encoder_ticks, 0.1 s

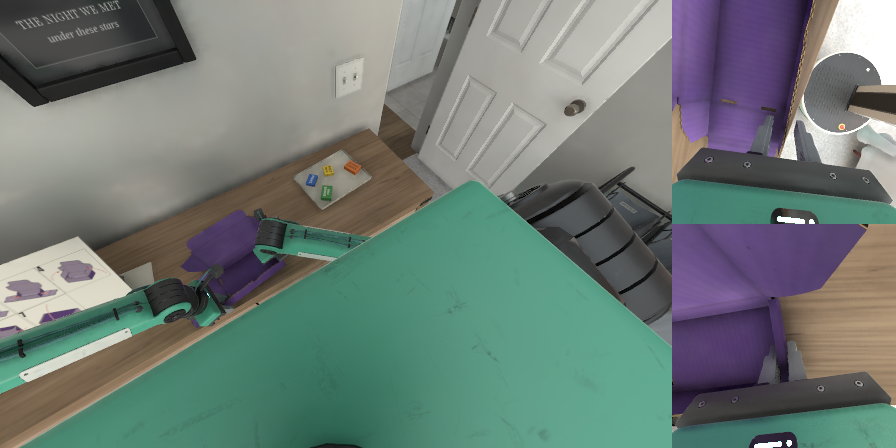R joints 15 14 -50 101 10 -88 42, 477 -35 24, 27 4 -96, 16 -99 0, 11. L joints 67 45 -116 114 51 -48 4, 401 159 35, 4 -22 -97, -99 -17 0, 30. Torso joints 884. Base. Camera 111 -33 767, 41 -26 -87, -53 -85 0
2224,2206,1477,3198,2165,1042,2527,11,2806,2556,723,3351,2632,1500,2098,30,884,0,0,2048

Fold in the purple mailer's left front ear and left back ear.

2233,2195,1484,3178,2194,1014,2516,0,2785,2641,725,3351,2649,1626,2045,30,884,0,0,2048
